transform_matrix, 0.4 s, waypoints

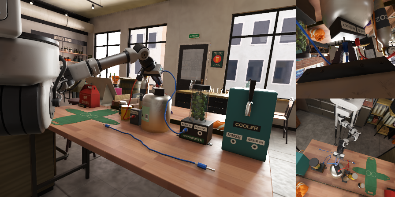R 904 258 291, 78 13 -61, -16 99 0, 16. Camera 202 -344 327, 71 69 -15, 70 -71 6
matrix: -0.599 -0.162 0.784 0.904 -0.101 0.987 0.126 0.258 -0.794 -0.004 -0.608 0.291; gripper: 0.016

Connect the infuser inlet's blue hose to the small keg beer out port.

matrix: -0.632 -0.173 0.755 0.906 -0.114 0.985 0.130 0.260 -0.766 -0.003 -0.642 0.261; gripper: 0.000
